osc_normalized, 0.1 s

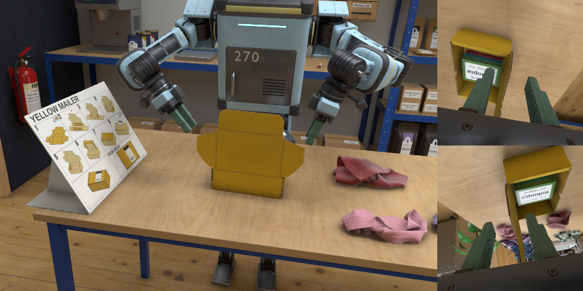R 534 -163 202, 3 64 -77, -100 5 0, 40. L 554 184 209, -4 -31 -95, 100 -6 -2, 40. Base. Camera 1558 99 571, -91 -15 -38, -18 98 3

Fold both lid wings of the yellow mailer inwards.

[0.000, 0.029, -0.059, -0.003, 0.005, -0.013, 0.27, -0.001, -0.017, -0.062, 0.000, 0.000, 0.000, 0.27, 0.000, 0.000, 0.000]
